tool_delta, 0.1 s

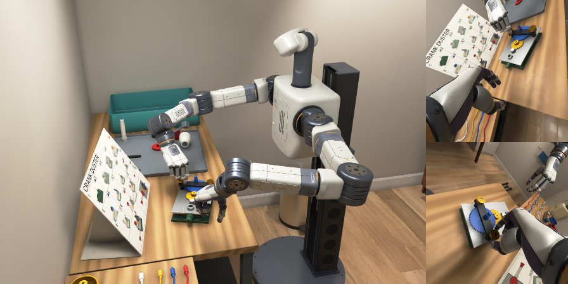R -140 840 1346, 1 100 0, 58 -1 -81, 13, tips 15 27 124, 16 67 126, 6 43 74, -10 40 66, -21 39 60. L -21 794 1058, 0 100 0, 78 0 -63, 40, tips 15 -20 124, 23 -75 125, 6 -75 125, -10 -41 65, -22 -39 59. Base. Camera 926, -1 45 89, 100 2 0

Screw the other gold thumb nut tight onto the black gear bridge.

R501500500500499491498t500499500i500494500m500500500r500500499l500500499 L500500499500500500501t500500500i500500500m500500500r500500500l500500499 B500500500
